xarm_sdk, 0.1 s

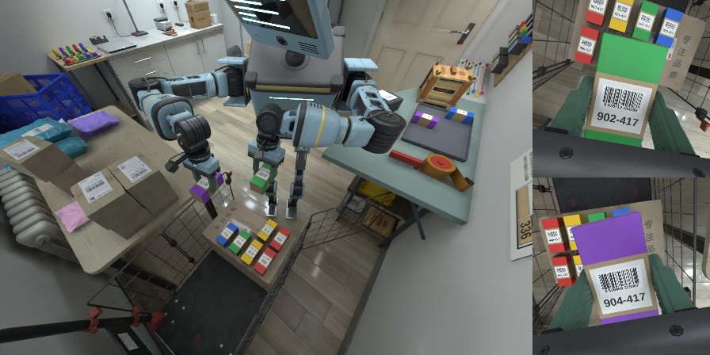R 514 -262 982, 14 -5 -99, -36 -93 0, 51. L 453 -72 985, 21 -9 -97, -38 -92 0, 51. Base. Camera 869 2 1490, -63 -10 -77, -13 99 -2
right.set_servo_cartesian([514.0, -262.1, 981.9, -179.9, -8.4, -21.2])
right.set_gripper_position(393)
left.set_servo_cartesian([452.5, -72.1, 985.1, -180.0, -13.1, -22.6])
left.set_gripper_position(394)
base.move(0.0, 0.0, 0.0)

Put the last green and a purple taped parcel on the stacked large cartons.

right.set_servo_cartesian([513.8, -261.4, 982.4, -180.0, -8.4, -21.2])
right.set_gripper_position(364)
left.set_servo_cartesian([452.3, -71.4, 985.5, -180.1, -13.2, -22.6])
left.set_gripper_position(371)
base.move(3.3, -13.5, -2.7)
